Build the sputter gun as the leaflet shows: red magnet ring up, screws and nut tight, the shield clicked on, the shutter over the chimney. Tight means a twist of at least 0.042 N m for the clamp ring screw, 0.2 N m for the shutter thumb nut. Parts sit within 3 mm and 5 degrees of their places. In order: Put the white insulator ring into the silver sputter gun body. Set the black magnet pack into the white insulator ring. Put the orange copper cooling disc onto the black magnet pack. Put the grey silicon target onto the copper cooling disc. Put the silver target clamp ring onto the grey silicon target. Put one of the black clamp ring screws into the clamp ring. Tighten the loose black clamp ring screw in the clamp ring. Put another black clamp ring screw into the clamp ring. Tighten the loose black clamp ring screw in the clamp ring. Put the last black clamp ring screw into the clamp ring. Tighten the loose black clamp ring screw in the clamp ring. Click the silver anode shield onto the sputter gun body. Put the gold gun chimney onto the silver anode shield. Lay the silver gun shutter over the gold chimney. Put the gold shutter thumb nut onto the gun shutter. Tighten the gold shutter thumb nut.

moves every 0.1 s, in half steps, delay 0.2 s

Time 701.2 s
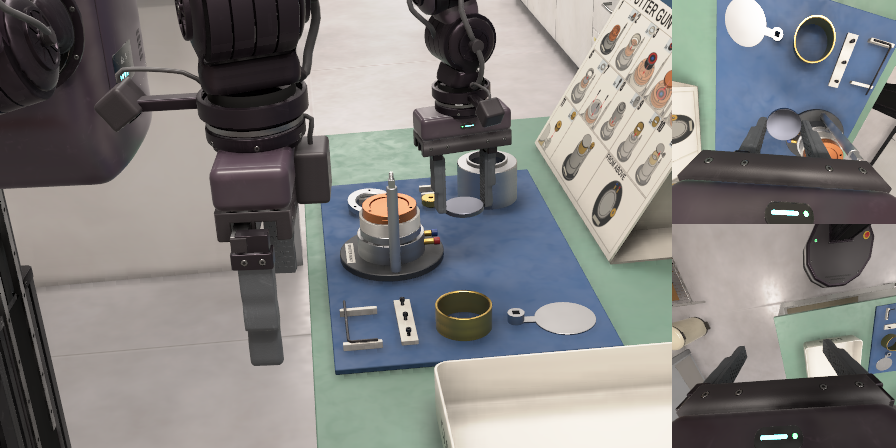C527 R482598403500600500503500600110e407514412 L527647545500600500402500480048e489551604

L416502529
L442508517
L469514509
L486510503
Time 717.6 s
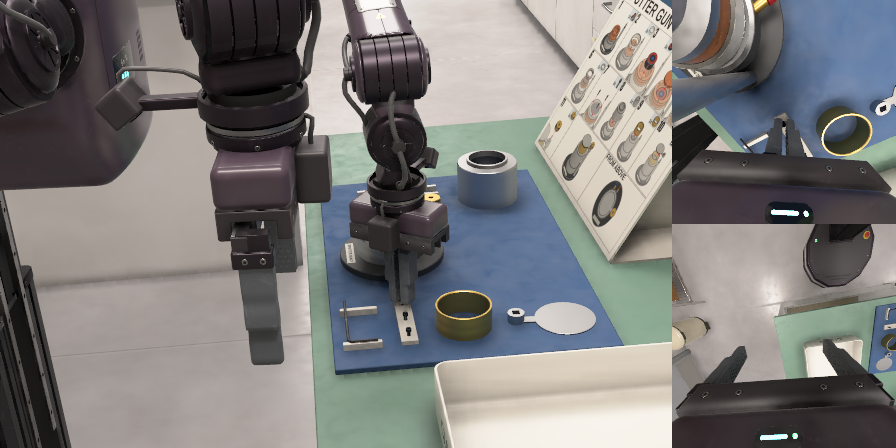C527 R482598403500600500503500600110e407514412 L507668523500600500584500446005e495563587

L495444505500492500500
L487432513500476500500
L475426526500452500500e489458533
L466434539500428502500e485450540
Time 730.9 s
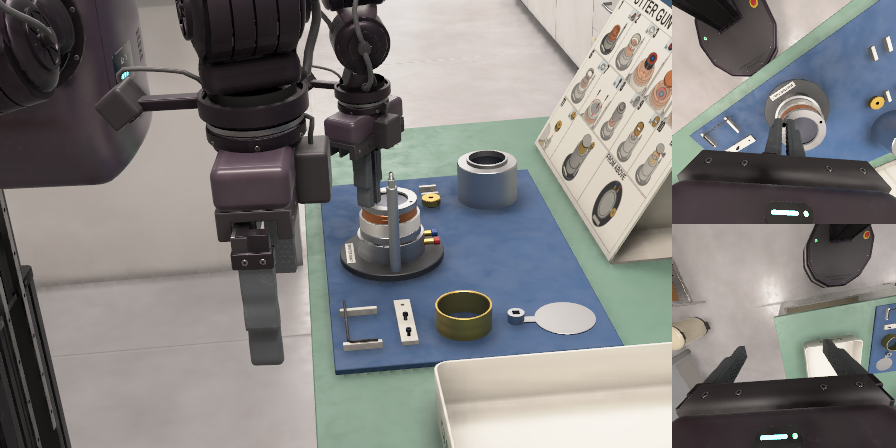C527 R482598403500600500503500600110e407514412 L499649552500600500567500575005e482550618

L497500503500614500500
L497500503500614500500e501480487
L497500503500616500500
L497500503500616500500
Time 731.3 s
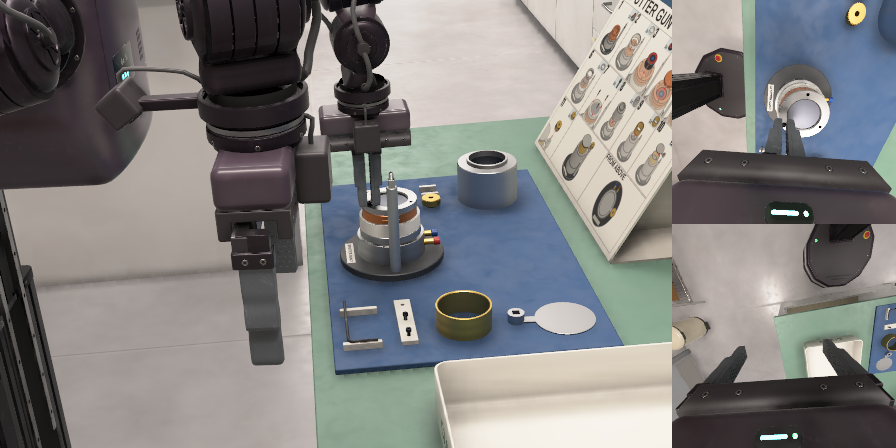C527 R482598403500600500503500600110e407514412 L499649552500600500600500495005e482547617

L497500503500614500500e500480484
L497500503500614500500
L497500503500616500500
L498500502500616500500
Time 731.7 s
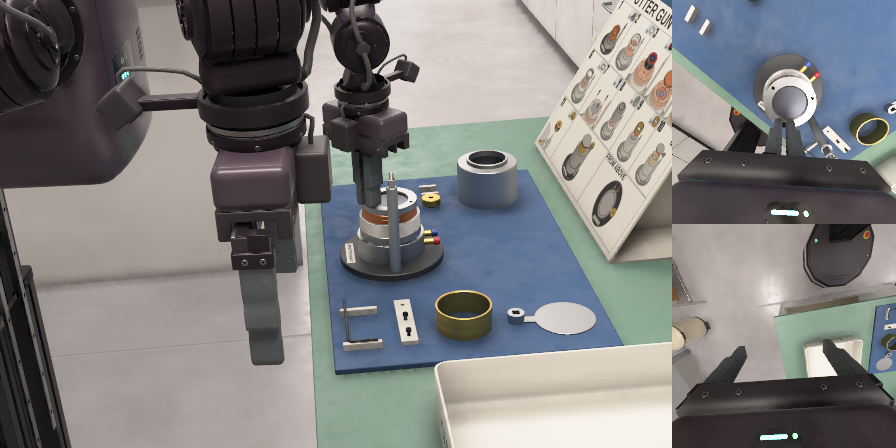C527 R482598403500600500503500600110e407514412 L499649552500600500559500419005e481542614

L498500502500614500500e502498498
L498500502500614500500
L498500502500616500500e502504502
L498500502500616500500
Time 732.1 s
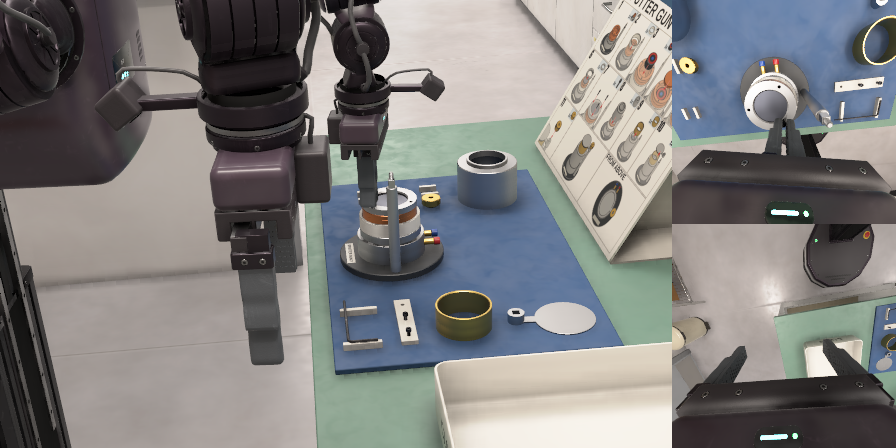C527 R482598402500600500503500600110e407514412 L499649552500600500474500403005e481540613

L498500502500614500500
L498500502500616500500e501502504
L498500502500616500500
L498500502500616500500e502502500
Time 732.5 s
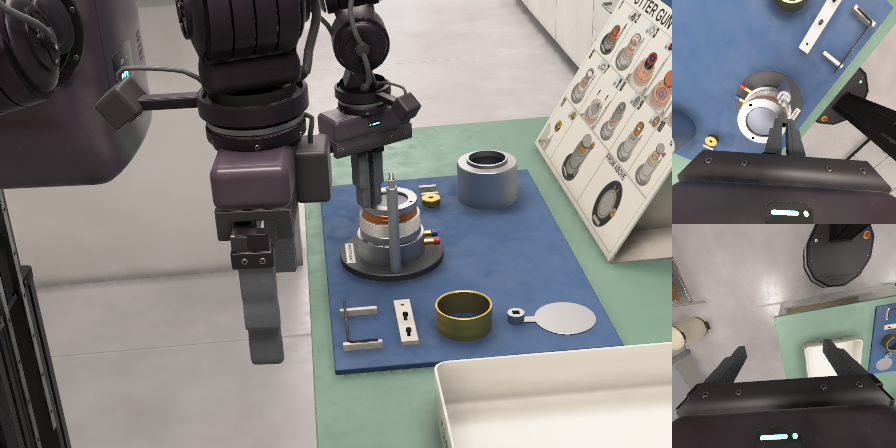C527 R482598403500600500503500600110e407514412 L499649552500600500409500459005e481538612

L498500502500614500500
L498500502500614500500
L498500502500616500500
L498500502500616500500
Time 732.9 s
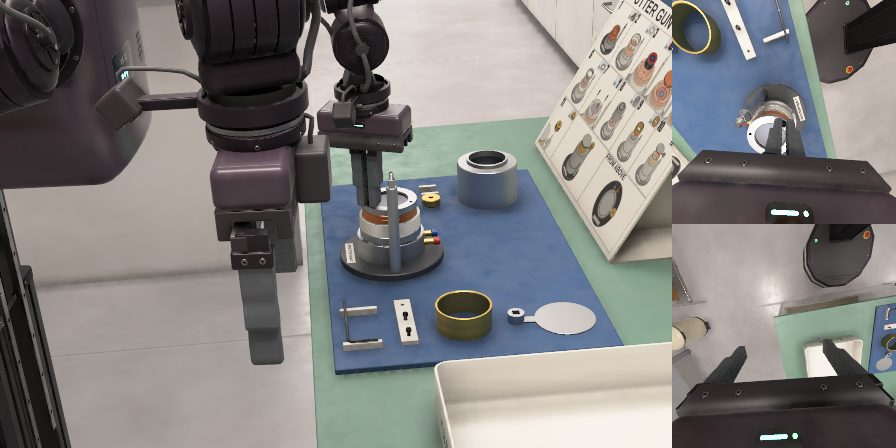C527 R482598403500600500503500600110e407514412 L499649552500600500411500545005e481539612

L497500503500588500500
L497500503500540500500
L497500503500510500500
hold
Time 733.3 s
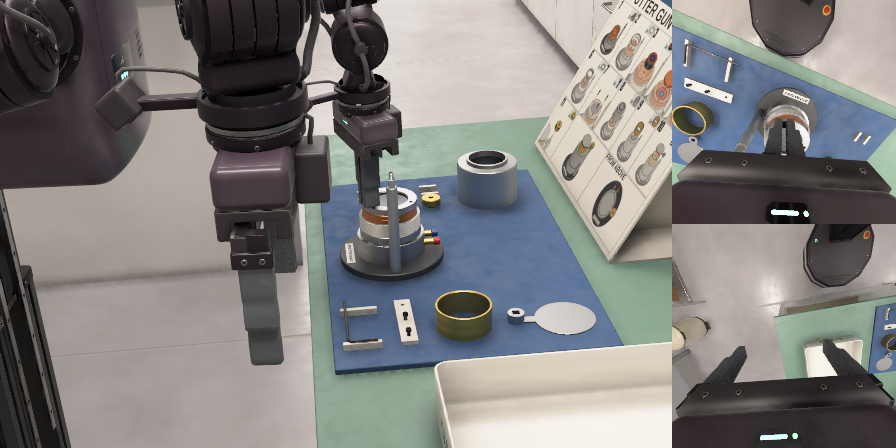C527 R482598402500600500503500600110e407514412 L499649552500600500471500596005e481535610

hold
L498500502500500500510
L498500502500500500507
hold
hold
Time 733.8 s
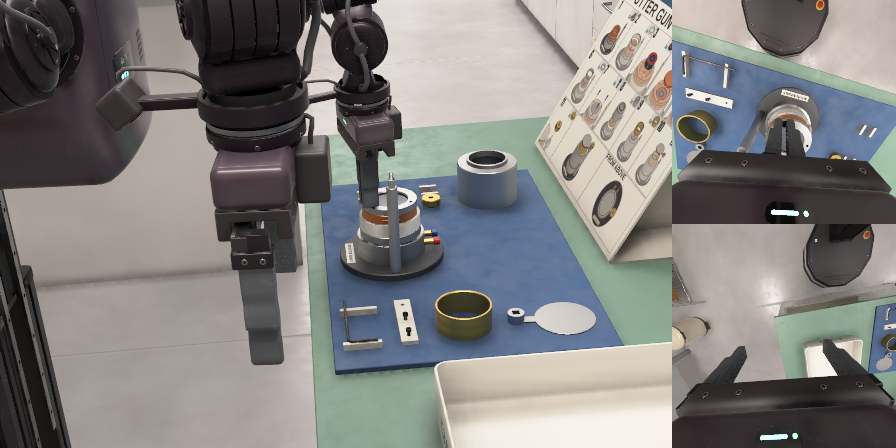C527 R482598403500600500503500600110e407514412 L499649552500600500476500597005e481535610

hold
hold
L496498501500472500500
L496496501500426500500
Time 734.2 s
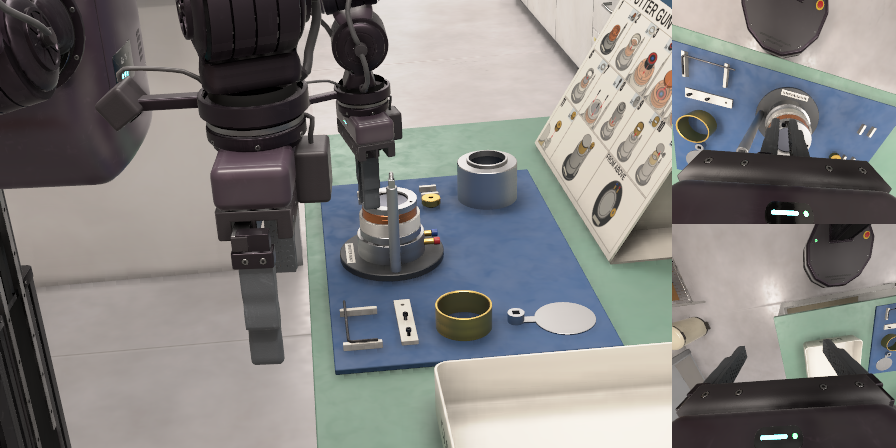C527 R482598403500600500503500600110e407514412 L499649552500600500476500597012e481535610

L498498502498396500500
L501500504498386500500
L498500502500384500500e504520509
L498498500500386500500
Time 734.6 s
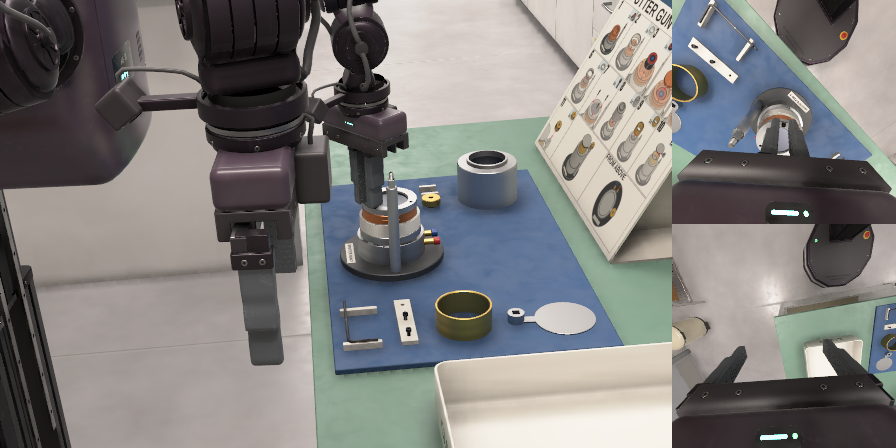C527 R482598402500600500503500600110e407514412 L498649552500600500425500566012e481538612

L498498500500386500500
L497500503500384500500
L498500502500384498500e501514506
L498498502500384498500
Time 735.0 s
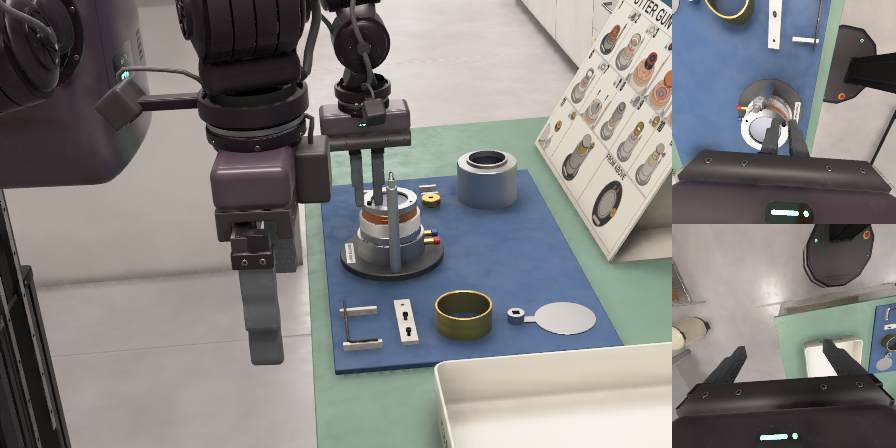C527 R482598402500600500503500600110e407514412 L498649552500600500401500484012e481543615

L498498500500386500500
L498500500500386500500
L498500502500384500500e503518503
L498500502500384500500
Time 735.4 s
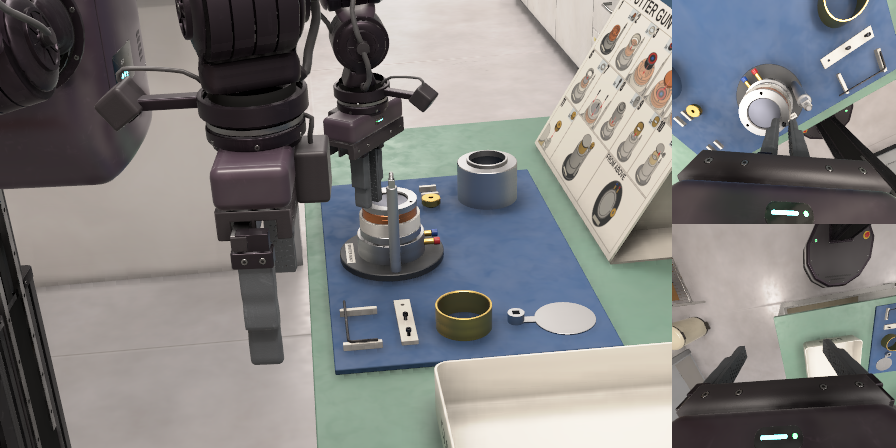C527 R482598403500600500503500600110e407514412 L499649552500600500451500413012e482547617

L498498502500386500500
L497498503500386500500e501514504
L497500503500386500500
L498500502500386500500e502498498
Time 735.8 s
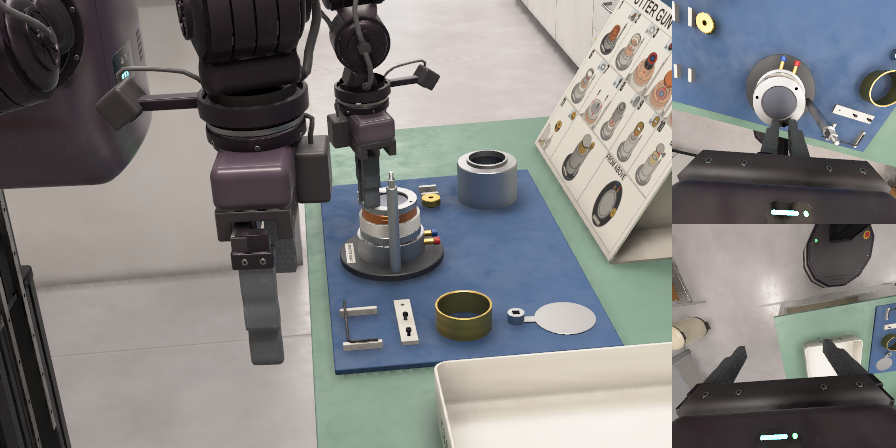C527 R482598403500600500503500600110e407514412 L499649552500600500537500407012e482551619

L498500502500384500500e501490496
L498498500500386500500
L496498501500386500500e502500498
L498500502500384500500e501492496
